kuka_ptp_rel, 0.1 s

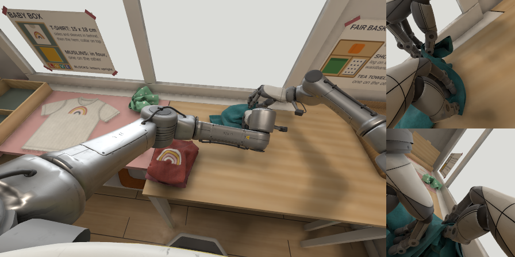R joints 51 46 -47 71 124 -50 -69, 735 -174 931, 14 44 -88, 26 85 47, 0, tips 17 40 135, 25 55 136, 10 58 137, -11 52 132. L joints 64 2 -83 72 23 -77 94, 648 -176 856, 3 0 -100, -100 -1 -3, 17, tips 16 -35 133, 24 -67 135, 6 -69 135, -11 -64 132. Torso joints 792. Base. Head 9 52. Camera 131 9 1484, 61 9 -79, 15 -99 0

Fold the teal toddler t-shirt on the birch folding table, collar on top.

R: GRIP(0.0)
L: PTP_REL {A1 0.05, A2 0.14, A3 0.11, A4 0.24, A5 0.04, A6 -0.15, A7 -0.06}
L: GRIP(19.9)
